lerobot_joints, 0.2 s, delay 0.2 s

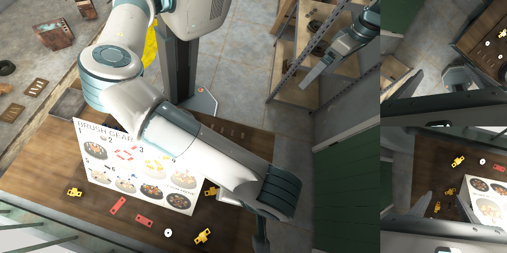R joints 106 33 -114 66 -71 82 -105, 747 -313 187, -1 1 -100, -72 -70 0, 73. L joints 101 35 -84 104 -78 100 -110, 581 163 275, 0 0 -100, 0 -100 0, 128. Torso joints 723. Base. Camera 695 -452 746, -35 25 -90, 53 85 3
{"right_j1.pos": 106.0, "right_j2.pos": 33.3, "right_j3.pos": -114.3, "right_j4.pos": 66.4, "right_j5.pos": -71.1, "right_j6.pos": 81.6, "right_j7.pos": -105.3, "right_grip.pos": 57, "left_j1.pos": 100.8, "left_j2.pos": 35.5, "left_j3.pos": -83.5, "left_j4.pos": 103.8, "left_j5.pos": -78.4, "left_j6.pos": 100.1, "left_j7.pos": -110.1, "left_grip.pos": 100, "t1.pos": 722.8, "forward.pos": 0.0, "left.pos": 0.0, "turn_left.pos": 0.0}

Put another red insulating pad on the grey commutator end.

{"right_j1.pos": 102.8, "right_j2.pos": 42.7, "right_j3.pos": -116.2, "right_j4.pos": 63.4, "right_j5.pos": -73.8, "right_j6.pos": 78.8, "right_j7.pos": -118.2, "right_grip.pos": 57, "left_j1.pos": 100.8, "left_j2.pos": 35.5, "left_j3.pos": -83.5, "left_j4.pos": 103.8, "left_j5.pos": -78.5, "left_j6.pos": 100.1, "left_j7.pos": -110.1, "left_grip.pos": 100, "t1.pos": 723.6, "forward.pos": 0.0, "left.pos": 0.0, "turn_left.pos": 0.0}
